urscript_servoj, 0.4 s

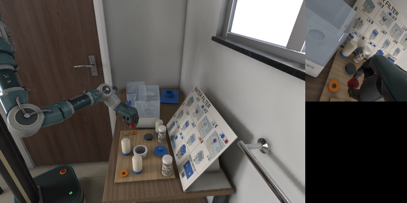R joints 0 44 -13 102 3 -71 69, 491 -398 88, 8 -8 -99, 71 -70 11, 11, tips 15 29 124, 15 65 125, 7 45 65, -10 42 58, -22 41 53. Torso joints 794. Base. Camera 138 -1043 628, 53 70 -49, 80 -60 0
servoj([0.0027, 0.7739, -0.2236, 1.7739, 0.0526, -1.2369, 1.2063])
rq_move(226)
set_thumb([0.015, 0.029, 0.124])
set_index([0.015, 0.065, 0.125])
set_middle([0.007, 0.045, 0.065])
set_ring([-0.010, 0.042, 0.058])
set_little([-0.022, 0.041, 0.053])
set_torso([0.794])
set_base([0.000, 0.000, 0.0000])

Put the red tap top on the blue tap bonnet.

servoj([0.0496, 0.7003, -0.3198, 2.0144, -0.0125, -1.4742, 1.1823])
rq_move(255)
set_thumb([0.016, 0.040, 0.121])
set_index([0.017, 0.054, 0.122])
set_middle([0.007, 0.045, 0.064])
set_ring([-0.010, 0.042, 0.057])
set_little([-0.022, 0.042, 0.051])
set_base([0.000, 0.000, -0.0003])
